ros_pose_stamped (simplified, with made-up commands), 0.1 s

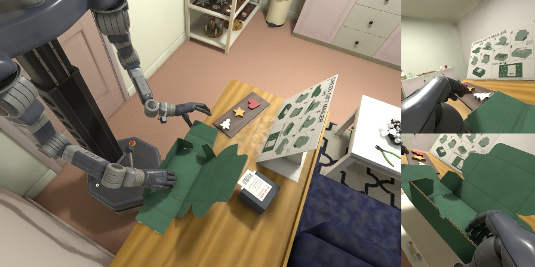R 436 -76 17, 1 34 -94, 89 42 16, 59, tips 15 10 124, 21 83 125, 4 84 125, -13 84 122, -28 87 109. L 440 238 45, 70 15 -70, -43 -70 -57, 93, tips 14 8 124, 21 -100 126, 4 -99 126, -12 -98 122, -28 -98 105. Base. Camera 721 -342 933, -23 49 -84, 88 48 3
right_pose: {position: {x: 0.4358, y: -0.0762, z: 0.0165}, orientation: {x: -0.516, y: -0.839, z: -0.149, w: 0.088}}
right_gripper: {position: 0.0586}
right_thumb: {thumb_x: 0.0147, thumb_y: 0.0100, thumb_z: 0.1243}
right_index: {index_x: 0.0213, index_y: 0.0833, index_z: 0.1252}
right_middle: {middle_x: 0.0038, middle_y: 0.0840, middle_z: 0.1253}
right_ring: {ring_x: -0.0126, ring_y: 0.0842, ring_z: 0.1218}
right_little: {little_x: -0.0278, little_y: 0.0865, little_z: 0.1094}
left_pose: {position: {x: 0.4403, y: 0.2383, z: 0.0453}, orientation: {x: -0.863, y: 0.326, z: -0.325, w: 0.209}}
left_gripper: {position: 0.0925}
left_thumb: {thumb_x: 0.0138, thumb_y: 0.0080, thumb_z: 0.1241}
left_index: {index_x: 0.0214, index_y: -0.1000, index_z: 0.1257}
left_middle: {middle_x: 0.0043, middle_y: -0.0991, middle_z: 0.1256}
left_ring: {ring_x: -0.0124, ring_y: -0.0980, ring_z: 0.1216}
left_little: {little_x: -0.0275, little_y: -0.0985, little_z: 0.1052}
base: {forward: 0.0000, left: 0.0000, turn_left: 0.000}

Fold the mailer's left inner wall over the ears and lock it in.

right_pose: {position: {x: 0.4289, y: -0.0750, z: -0.0008}, orientation: {x: -0.517, y: -0.838, z: -0.130, w: 0.117}}
right_thumb: {thumb_x: 0.0148, thumb_y: 0.0102, thumb_z: 0.1243}
right_index: {index_x: 0.0212, index_y: 0.0835, index_z: 0.1252}
right_middle: {middle_x: 0.0038, middle_y: 0.0830, middle_z: 0.1253}
right_ring: {ring_x: -0.0146, ring_y: 0.0796, ring_z: 0.1241}
left_pose: {position: {x: 0.4469, y: 0.2326, z: 0.0776}, orientation: {x: -0.880, y: 0.297, z: -0.331, w: 0.165}}
left_gripper: {position: 0.0960}
left_thumb: {thumb_x: 0.0149, thumb_y: 0.0116, thumb_z: 0.1236}
left_index: {index_x: 0.0214, index_y: -0.1001, index_z: 0.1256}
left_middle: {middle_x: 0.0043, middle_y: -0.1002, middle_z: 0.1254}
left_ring: {ring_x: -0.0124, ring_y: -0.1014, ring_z: 0.1217}
left_little: {little_x: -0.0275, little_y: -0.1004, little_z: 0.1050}
base: {forward: 0.0000, left: -0.0002, turn_left: 0.000}
